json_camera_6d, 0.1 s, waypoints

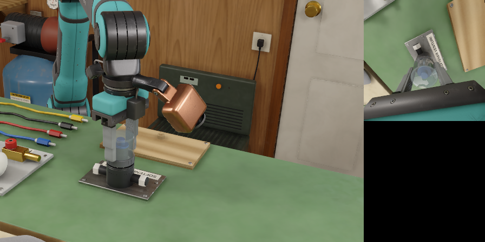R -117 53 1024, -6 90 42, 55 -33 77, 51. Camera 566, 6 -91 -42
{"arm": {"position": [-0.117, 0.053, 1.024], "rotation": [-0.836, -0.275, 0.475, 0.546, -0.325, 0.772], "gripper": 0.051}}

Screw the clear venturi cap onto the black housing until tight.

{"arm": {"position": [-0.118, 0.052, 1.024], "rotation": [-0.372, -0.413, 0.831, 0.926, -0.110, 0.360], "gripper": 0.042}}
